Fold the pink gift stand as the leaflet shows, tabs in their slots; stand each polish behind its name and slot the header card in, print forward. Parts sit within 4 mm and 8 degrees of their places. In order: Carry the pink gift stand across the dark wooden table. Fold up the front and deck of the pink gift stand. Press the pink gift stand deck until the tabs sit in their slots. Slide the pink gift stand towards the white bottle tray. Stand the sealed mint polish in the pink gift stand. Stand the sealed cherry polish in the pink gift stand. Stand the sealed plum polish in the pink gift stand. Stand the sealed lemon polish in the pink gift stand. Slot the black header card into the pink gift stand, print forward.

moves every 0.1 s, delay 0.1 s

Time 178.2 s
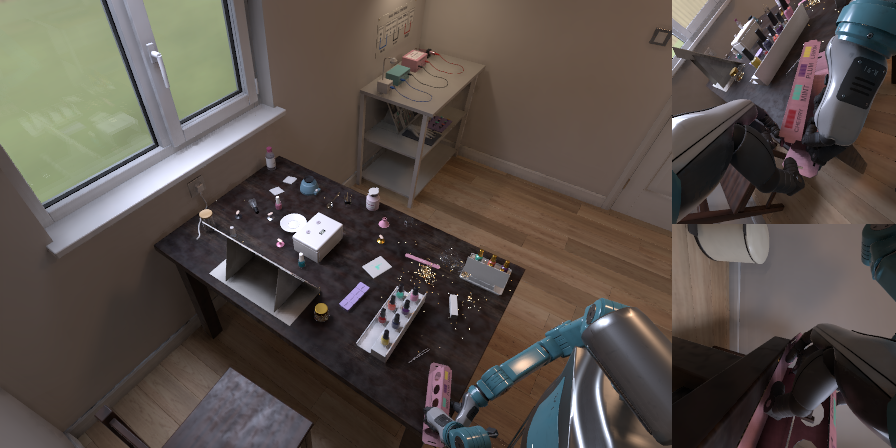C545 R578828361425563521473500404022t517521606i517572608m506543574e681790409 L573816349503600495550494414021t517478606i517428607m506456574e594791263

L497492504493500495500m500500498
L499492504492500495500t500501499m500500497
L501492504492500496500i500503500
L503493504493500496500t500498500i500503500e487494517
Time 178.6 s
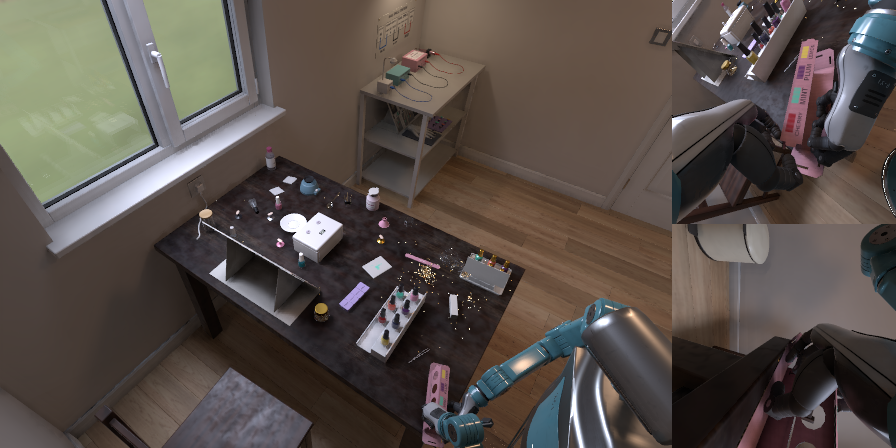C545 R578828361425563521473500404022t517521606i517572608m506543574e681790409 L572813350509598485550482415016t517474605i517431607m506456572e589790271

L504495505494500496500t500498500m500500499e486493514
L503497508t500497500i500503499e489494512
L503499511e492496510
L503500512t500498500i500502500e494496508
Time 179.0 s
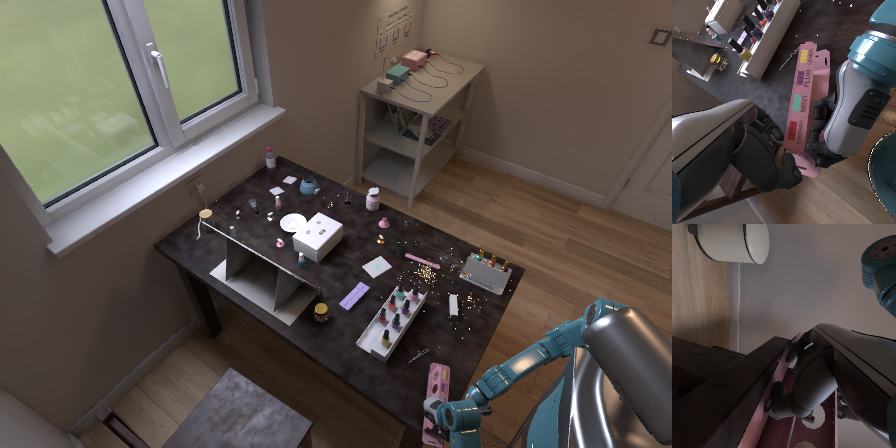C545 R578828361425563521473500404022t517521606i517572608m506543574e681790409 L574810352514596476549473417013t517472605i517434607m506456571e585787277

L503501511501500501500t500498500i500502500e495497505
hold
L500501502t500498500i500502500
Li500502500
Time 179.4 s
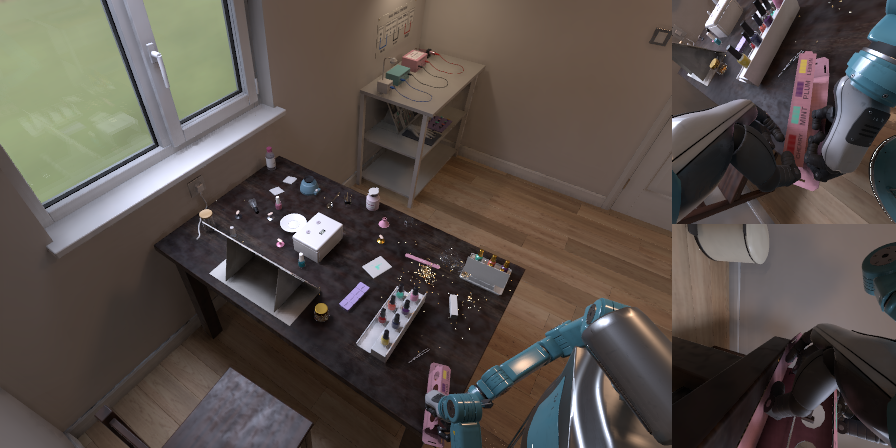C545 R578828361425563521473500404022t517521606i517573608m506543574e681790409 L575810356513597477549474417009t517470605i518436606m506456571e582786280

Li500502500
Lt501498500i501503500
hold
Lm500500499
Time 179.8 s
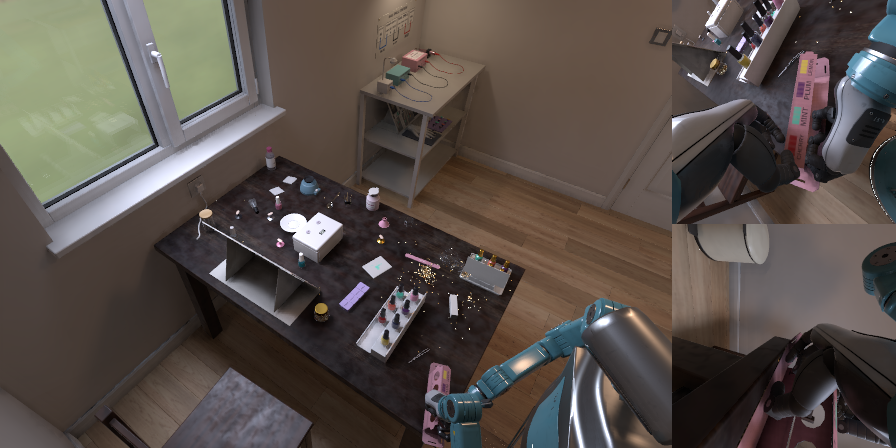C545 R578828361425563521473500404022t517521606i517573608m506543574e681790409 L575810356513597477549474417006t518468605i518438607m506456571e582786280

Lt500501501i499499501m500500504
hold
hold
Lt500501500i500499501
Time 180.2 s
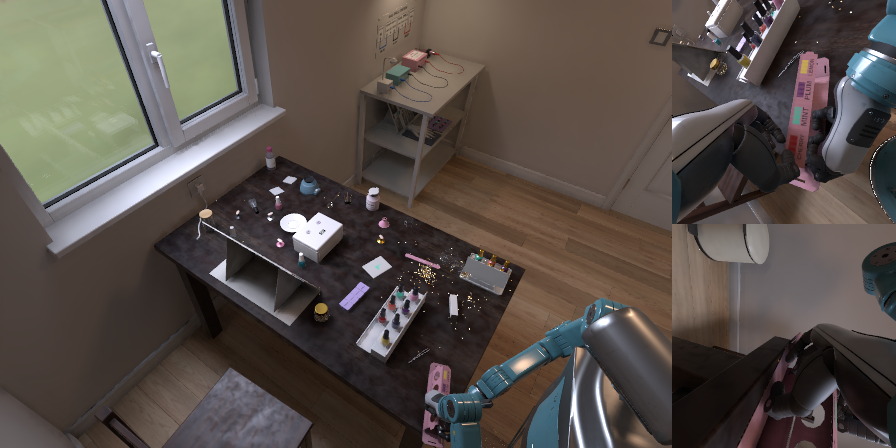C545 R578828361425563521473500404022t517521606i517573608m506543574e681790409 L575810356513597477549474417006t518468606i518437608m506457574e582786280

hold
Li500499501
hold
Li499500500
L499502500501500500500
L498505499504500501500
L497506498505500503500i500501499
L495505499505500503500
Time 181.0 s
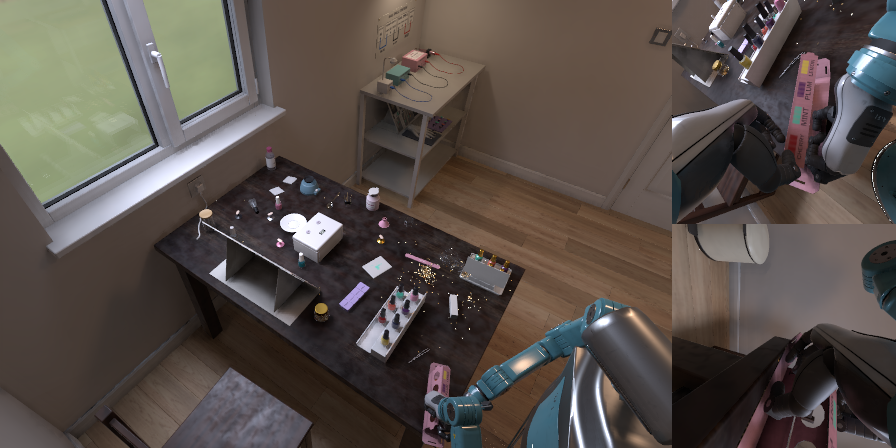C545 R578828361425563521473500404022t517521606i517573608m506543574e681790409 L575811356512598481549478416007t518469606i518436608m506456574e583787278

L493505500504500503500
L494506500505500503500t499500501
Ri500501501 L497507500506500504500
Rt509499501 L499508500508500505500i500501500
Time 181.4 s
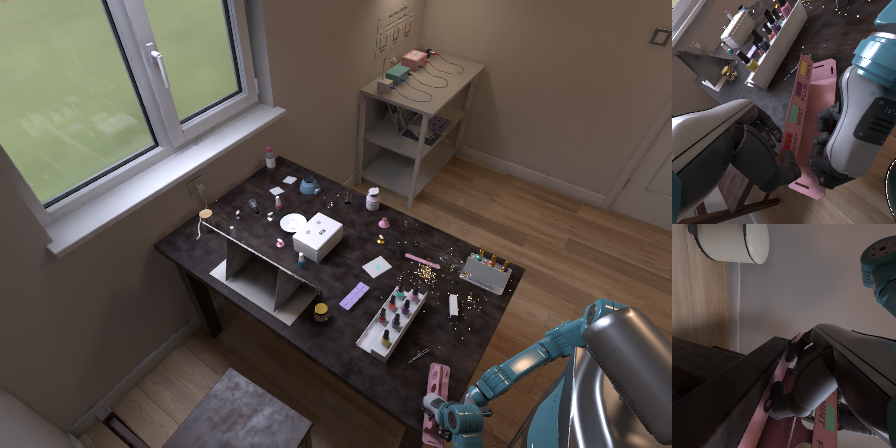C545 R578828361425563521473500404022t517521606i517573608m506543574e681790409 L573813356507599488550487414007t518469606i518437607m506456574e584787274

L500510500510500506500t498500501
L501512499511500506500
Rt509499502 L503511499511500506500
L503511499509500505500t499499500
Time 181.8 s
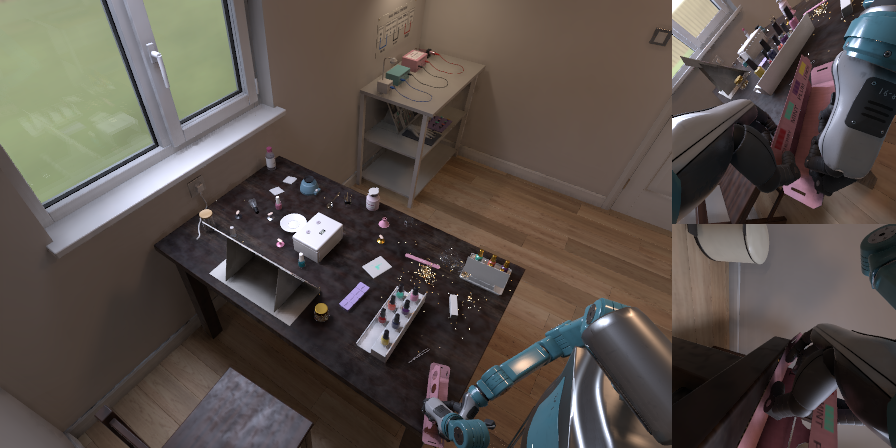C545 R578828361425563521474500404022t517521606i517573608m506543574e681790409 L573817356498600503551503414008t517470607i518438608m506456574e588789265

L502511500506500504500
L501509500503500502500
Lt500499499
L500499500499500499500i500499501
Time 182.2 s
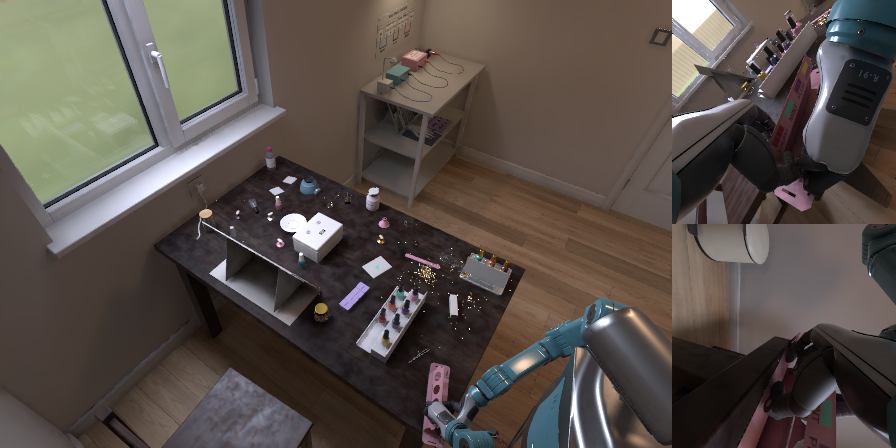C545 R578828361425563521473500404022t517521606i517573608m506543574e681790409 L574820356494599511550512414007t517469607i518439607m506456574e593790259

L499494500497500498500
L499489500495500497500t500499499
L500488500494500497500
Lt500499499
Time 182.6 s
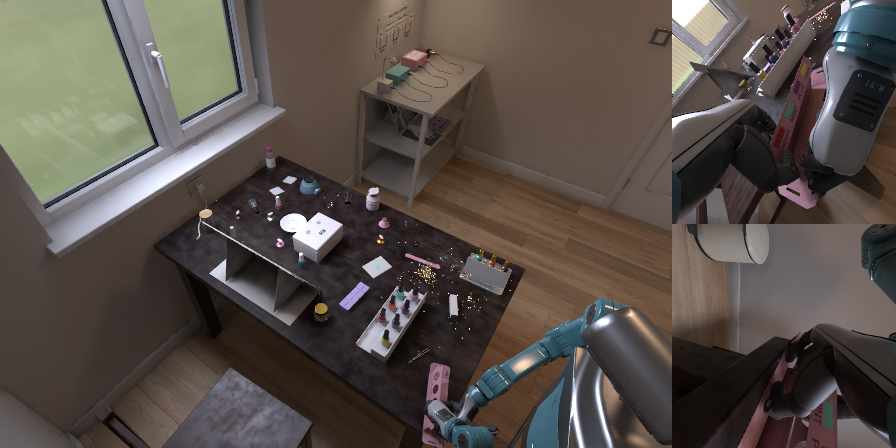C545 R578828361425563521473500404022t517521606i517573608m506543574e681790409 L574817356497600505550506414007t517469606i518437608m506456575e591790261

L500498501m499501499
hold
hold
hold
hold
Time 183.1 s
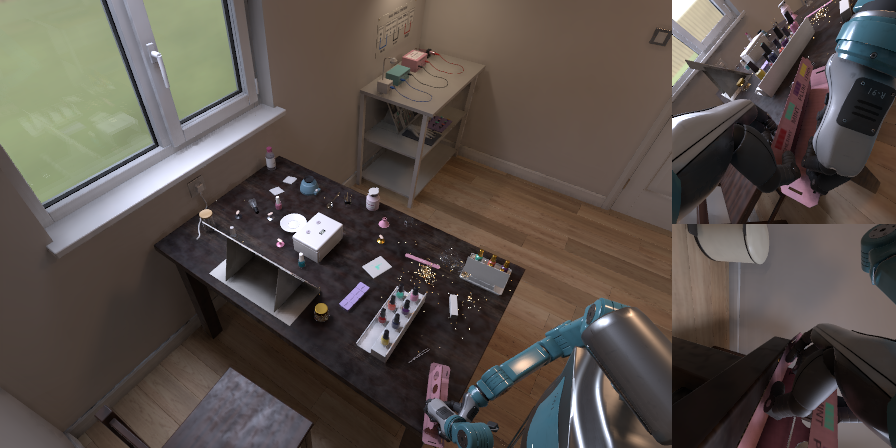C545 R578828361425563521473500404022t517521606i517572608m506543574e681790409 L574816356498600503550504414008t518469607i518437608m505456575e590789263

Lt500498498m500501498
hold
Lm501501498
hold
Ri500502501
hold
Lt499497498m500500499
hold
Lt499498497i500499499
L498500499500502500500t499504498i499494500
L496502497500504500500t497510499i498488500
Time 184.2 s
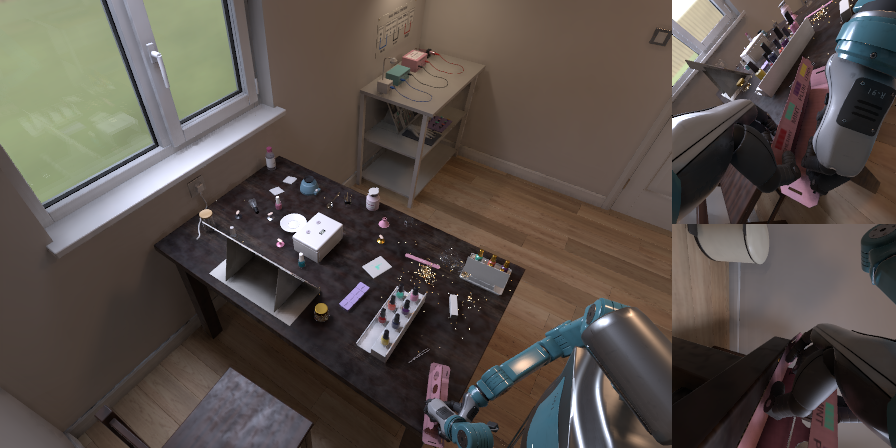C545 R578828361425563521473500404022t517521606i517573608m506543574e681790409 L574816356498600503550504414008t518470607i518437608m506456574e590789263

L492502497499506500500t497512498m500501500
L490502497498509499500t497510499
L488501499498512499500t499507499m500501501
L488501499498513499500t500503500
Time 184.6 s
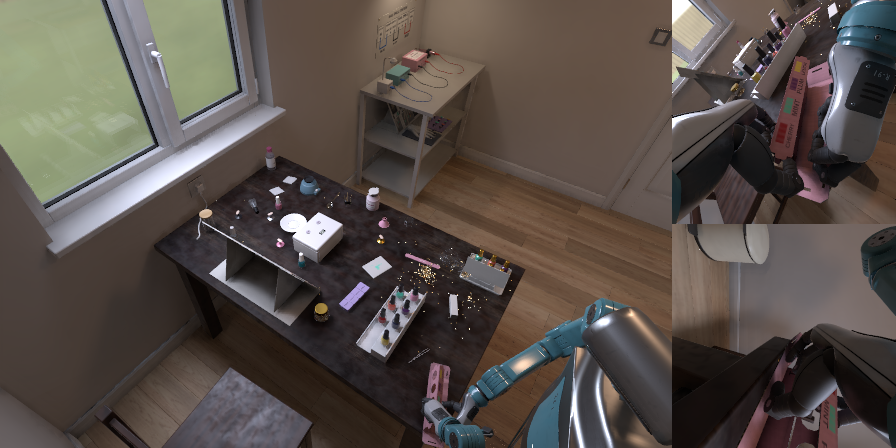C545 R578828361425563521473500404022t517522606i517573608m506543574e681790409 L571817355499600502540502408025t515481606i516426608m506457573e586787262

L487500500498514499500t501500500
Ri500501501 L485499500498514499500t502499500m500499500
Rt509498502 L484498501498513500500
L484497502498510500500
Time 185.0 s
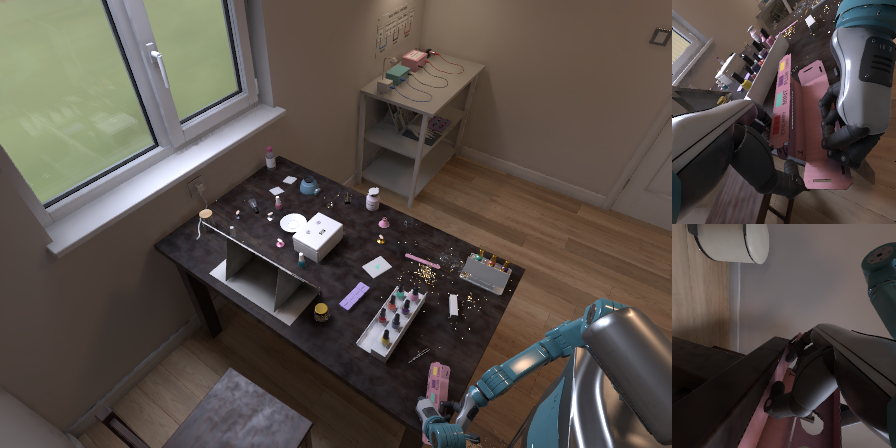C545 R578828361425563521473500404022t517522606i517573608m506543574e681790409 L565816355500600499521499402025t517481606i516425608m506457574e578783261

L485496503499506499500t499500500
L485495504499503499500
L485494504498501500500
L485492504498500500500
